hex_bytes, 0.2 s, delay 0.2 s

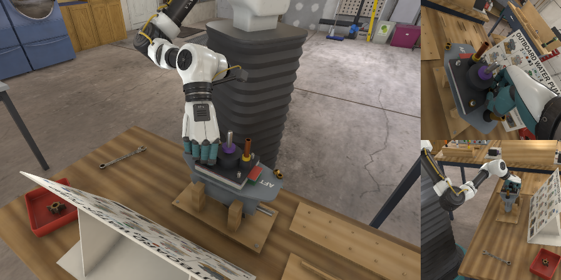R -1 372 412, 0 100 0, 13 0 -99, 3, tips 17 34 106, 18 59 108, 7 44 74, -10 40 66, -22 39 60. Base. Camera 562, 1 61 79, 100 -1 0

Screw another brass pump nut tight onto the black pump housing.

800800800800800800FFF80B81B7F080E7E47FA8007FF7DD8008007E68028007EE800800800
